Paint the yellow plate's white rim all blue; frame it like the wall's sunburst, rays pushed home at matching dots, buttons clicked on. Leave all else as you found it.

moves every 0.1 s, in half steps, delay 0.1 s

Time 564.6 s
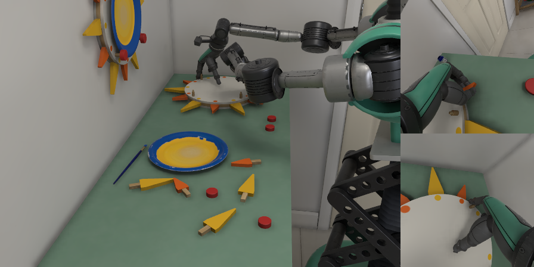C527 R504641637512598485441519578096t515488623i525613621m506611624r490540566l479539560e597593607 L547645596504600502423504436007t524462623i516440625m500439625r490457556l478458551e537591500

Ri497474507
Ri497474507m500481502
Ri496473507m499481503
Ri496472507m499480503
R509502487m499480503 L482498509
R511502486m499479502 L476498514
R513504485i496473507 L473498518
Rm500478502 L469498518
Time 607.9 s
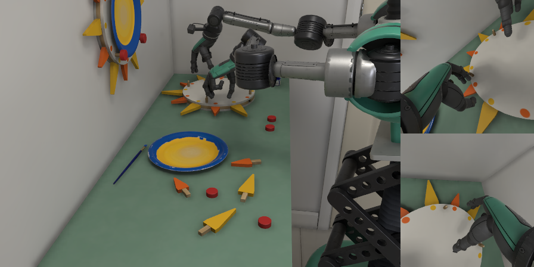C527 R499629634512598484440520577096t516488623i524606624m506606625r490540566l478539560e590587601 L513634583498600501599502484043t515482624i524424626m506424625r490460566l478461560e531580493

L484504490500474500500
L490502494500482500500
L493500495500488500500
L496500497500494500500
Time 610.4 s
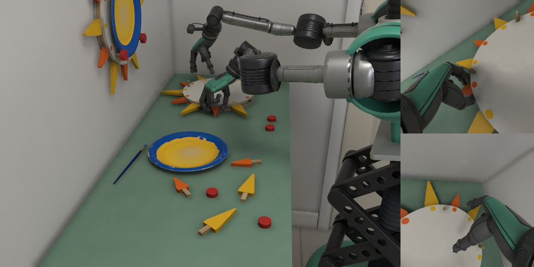C527 R498629635513598484439520577096t516488623i524606624m506606625r490540566l478539560e589586600 L510644581498600500600502506031t515477624i524431626m506430625r490460566l478461560e534585497

Lt500496500i500501500m500505500
L502500499t500501500m500505500
Lt500498499i499504499m500501499
Lt501487496i499510497m500506497r500500499l501500498
Lt502475493i498515496m500511495r500500497l501500497
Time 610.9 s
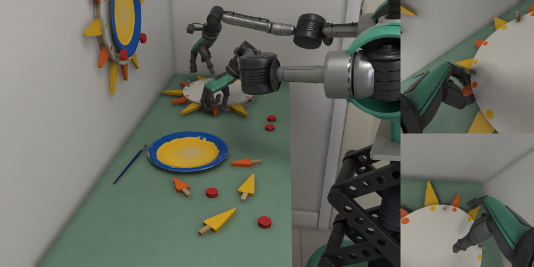C527 R498629635513598484439520577096t516488623i524606624m506606625r490540566l478539560e589586600 L509644581498600500600502506026t515475624i524434626m506435626r490460566l478461560e534585497

Lt503469489i497518494m500515494
R502510499 Li497518494r500500497l501500497
R502532499 Lm499514494r500500497
R502548499 Ll501500497
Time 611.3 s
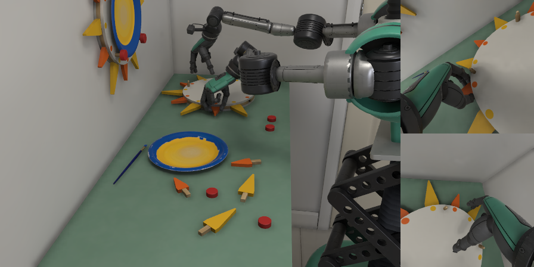C527 R498630635513598484439520577096t516488623i524606624m506606625r490540566l478539560e589586600 L509645581498600500600502506023t515473624i524435626m507436625r490460562l479461556e534585497

R501550497 Lr500500497
R501540497
R505528496 Lr500499497l500500498
R507514492
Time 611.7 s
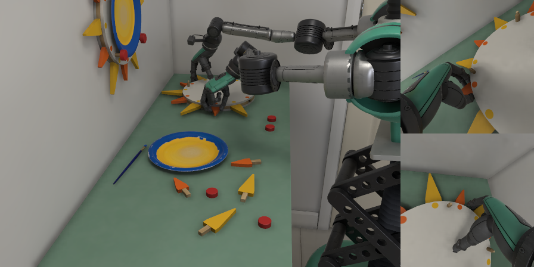C527 R498640634513598484439520576096t516488623i524606624m506606625r490540566l478539560e589590599 L510645581498600500600502506023t515472624i524434626m506436625r490460559l480461554e534585497

R510504488
R513500489500504500500 L496498502500504500500r499499499l500499499
R517498494500512500500 L486498503500512500500
R521500503500522500500 L470498508501522502500
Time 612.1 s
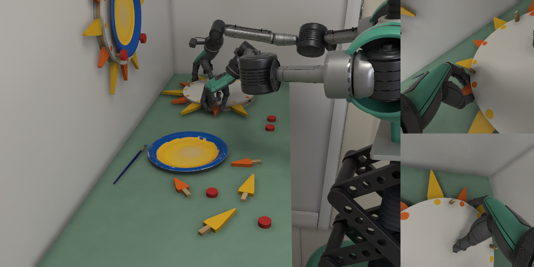C527 R500641632512598484440520578096t516488623i524609623m506609625r490540566l478539560e592594601 L509645581498600500600502504023t514473624i524435626m506436625r490459557l479460552e534585497

R525500510500530500500i499495502m500497501 L460498513501530502500t505470489r500499499l500499499
R528500515500536500500m500495501 L451498517501536502500t507468488i498514495m500512495
R527502514500540500500i498492503m500494501 L449498523501538502500
R526502512499540498500i497491503m500493501e506498508 L451498526501538502500t508468488r500498499l500499499
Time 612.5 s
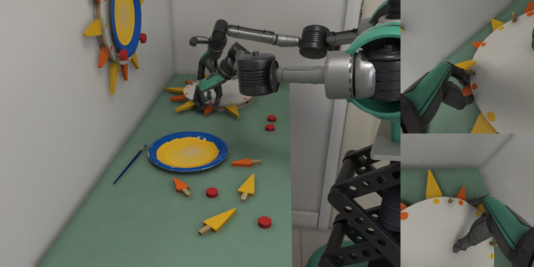C527 R505641635508598483457519588096t516488623i525611622m507610625r490540566l478539560e595596603 L502645583498600500599502483023t512475624i524437625m506437625r490458556l478459551e533585494

R527500509499540498500i497490504m500493501e505498506 L452498530501538502500e501494502
R529500508499538498500m499492501 L454498534503538501500e504494509
R528500506498538501500i498490503 L456498537503540501500
R526500503498538501500m500492501 L459498540503540501500
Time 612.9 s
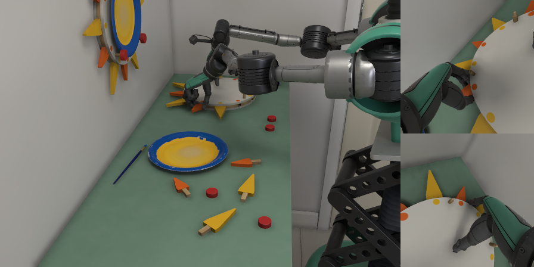C527 R510641638503598481482519597096t516488623i524608623m506608625r490540566l478539560e596596605 L493645589499600500591501458023t512476624i524438625m506438625r490457556l478458550e532584494

R527500500499540498500i498490503 L463498543504540503500
R522500496499536498500 L468498540504534503500t509466488i498512496m499510495
R517500494499528498500 L476498534504528503500
R512500492498518501500i499491503 L485498525503520501500
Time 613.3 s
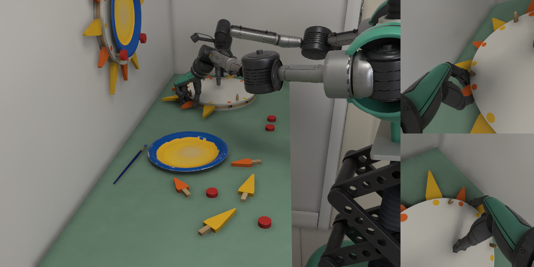C527 R515641639498598481507519598096t516488623i523607624m506607625r490540566l478539560e597597605 L486645596499600500578501437023t512476624i524438625m506438624r490457556l478458550e536585500

L495498518
Lt510466488
R498500492499500498500i498490503m501494501
hold
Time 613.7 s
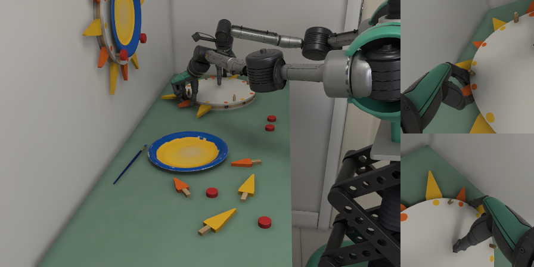C527 R516641639497598481513519597096t516488623i523606624m506606625r490540566l478539560e598598605 L485645598499600501573502432023t512475624i524438625m506437624r490457556l478458550e539586504

hold
Ri500491503 Lt511467487i498513495
hold
Rm501496501
Ri501492502
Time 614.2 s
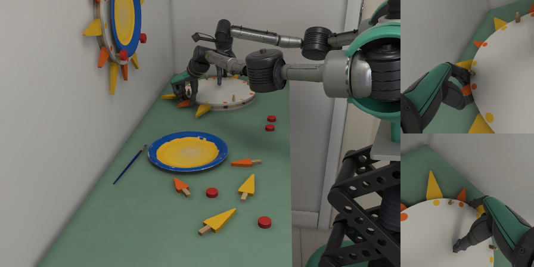C527 R516641639498598481514519597096t516488623i522605624m506605625r490540566l478539560e597598605 L485645598498600501573502432023t512474624i524437625m506436625r490457556l478458550e539586504

Rm501497501
Ri502493502m501498500 Lt512468488i498515495m499513495
hold
Rm500499500
R496502495i502495502m500499500 L505500506t508480494i498509497m500508497
R497502504498498501500m500501500 L502500504t501496500i499502500m501501500
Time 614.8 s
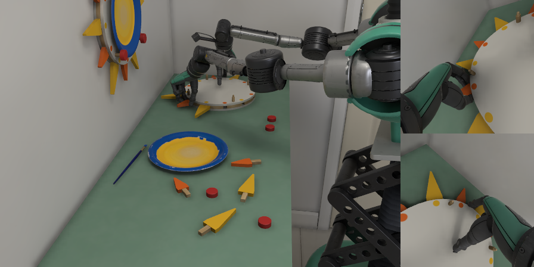C527 R516641639497598482514519597096t515488623i523604625m507604626r490540566l478539560e597598605 L484645597498600501573502432023t512474624i524437625m505436625r490457556l478458550e539586504

R500498509 L500500500500500500500t500501500i500499500m501499500
R502488513500500500500i501497501 L497500499t500501500i500498500m500498500
R502474513i500499500m499502500 L496496495t501501500i500498500m500498500
R502454508i500504499 L493486495t500502500i500497500m500497500
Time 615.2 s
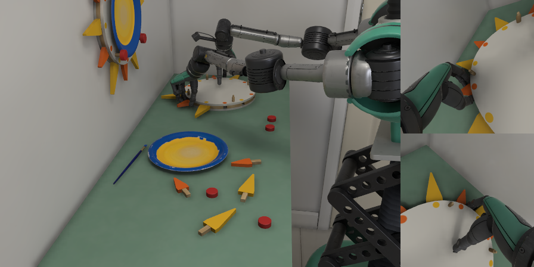C527 R516640640497598481514519597096t515488623i525600626m507605626r490540566l478539560e597597605 L484645598498600501573502432027t512477624i524435626m506435625r490457556l478458550e539586504

R502444504i499506498 L492472493t501506500i500493500m500493500r500502502l500501502
R503450496498498501500 L493456495t502508500i500490500m500490500r500501504l500501503
R504468494 L497446486500504500500t502501500i500496500m500496500r500502507l501502506
R504486494 L511444463499508498500t502501500i500496500m501496500l500500504
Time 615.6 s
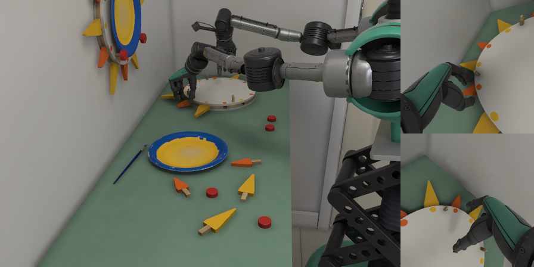C527 R516631641497598481513519597096t515488623i524603625m506606626r490540566l478539560e597594607 L483640597498600501573502432038t513481624i524429626m506428625r490458557l478459552e538584502

L525454437499512498500r500501503l500500502e440476396
L538474410499514498500r500500502l500500502
R499498498 L546492395499516498500r500500502
L553500390499516498500
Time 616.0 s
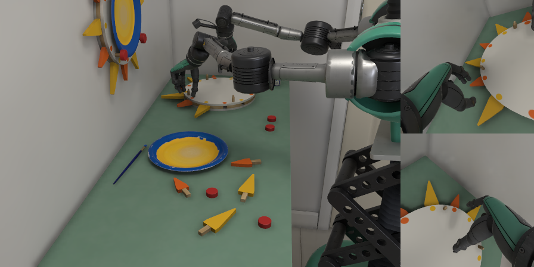C527 R517629641497598480513520597096t515488623i524604625m506606626r490540566l478539560e597593607 L487631586498600501568502427042t515482624i524425626m506424625r490459563l478460556e527580485

L551502390499514498500r500500502l500500502
L552502392498514496500e492496379
L549502391498514496500r500501501l501500501e501492384
L549502391498514496500r500501501e511492386
